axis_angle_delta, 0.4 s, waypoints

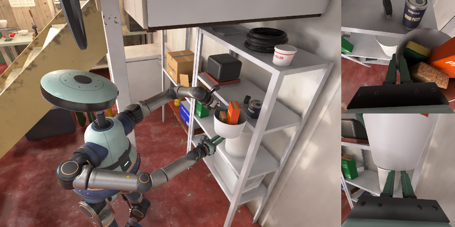R 542 353 1155, 41 91 3, 91 -41 2, 15. L 501 465 1243, 50 53 -68, 80 -58 13, 6. Camera 643 -558 1938, -34 74 -59, 91 42 1

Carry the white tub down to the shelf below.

right position: -0.3 0.2 -4.0; rotation: 0.01 -0.49 0.87 0.6; gripper: 1.5
left position: 0.0 -0.1 -4.6; rotation: 0.76 0.23 0.60 0.4; gripper: 0.0
